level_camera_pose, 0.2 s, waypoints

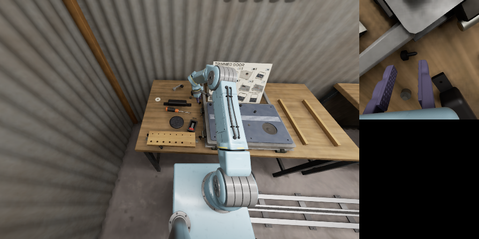R 147 690 662, 23 97 -11, -43 0 -90, 35. Base. Head 0 55. Camera 740, 0 82 57, 100 0 0
R537673416523597489457500410035 B500500500 E500500

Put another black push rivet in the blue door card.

R537676415523597489458500409035
